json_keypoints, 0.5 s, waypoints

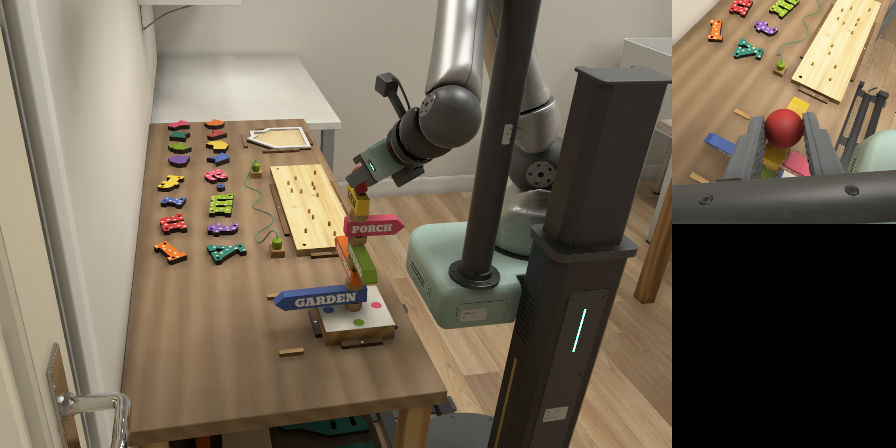R -56 361 286, 71 28 -65, 49 -85 17, 30. Base. Camera -915 607 679, 86 -21 -48, -21 -98 4
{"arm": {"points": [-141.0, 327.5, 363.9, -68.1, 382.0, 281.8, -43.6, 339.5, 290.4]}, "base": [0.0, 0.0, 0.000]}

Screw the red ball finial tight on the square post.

{"arm": {"points": [-138.8, 329.2, 366.1, -71.1, 387.7, 280.3, -40.4, 334.0, 290.8]}, "base": [-0.4, 0.0, 0.000]}
